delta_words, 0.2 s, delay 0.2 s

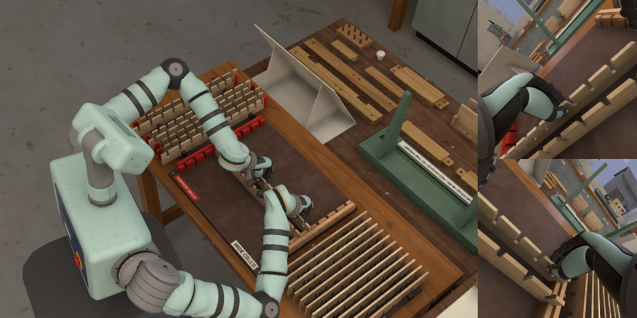R 174 1532 998, 1 100 0, 80 -1 60, 6, tips 12 30 105, 17 49 105, 3 49 105. L 71 1534 1135, 4 100 -2, -79 2 -61, 7, tips 13 -29 104, 18 -48 106, 3 -49 105. Base. Camera 1585, 0 78 62, 100 0 0

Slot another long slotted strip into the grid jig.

R right 13 up 59 away 9 tipaway 0 open 14t500493500i500507500m500507500 L left 17 up 32 away 24 ccw 6 open 5t500502500i500496500m500497500 B500500500
